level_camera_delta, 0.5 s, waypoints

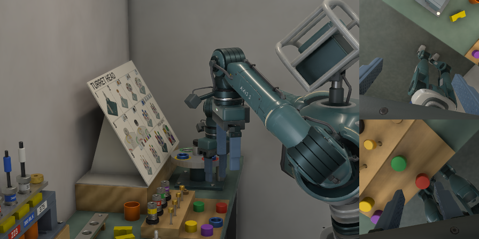R 102 569 1671, 0 100 0, 72 0 69, 48. L 102 377 1234, 0 100 0, -16 0 99, 110. Base. Camera 1670, 0 23 97, 100 1 0

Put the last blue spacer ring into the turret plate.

R495545388499500500500 L500500500 B500500500
